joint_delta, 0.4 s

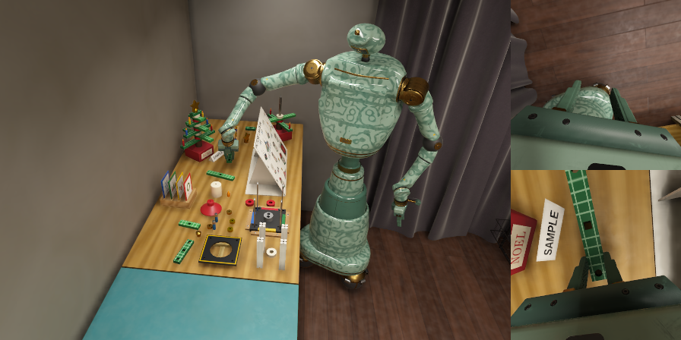R joints 41 69 -75 64 -123 76 128, 298 -605 826, -25 -14 -96, -49 87 0, 28. L joints -21 28 -39 65 9 -45 -28, 25 339 578, -5 19 -98, 100 2 -4, 54. Torso joints 435. Base. Camera 1742 453 1954, -70 -43 -56, -52 85 0

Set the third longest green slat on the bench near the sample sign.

R486468502455505473499472 B500500500
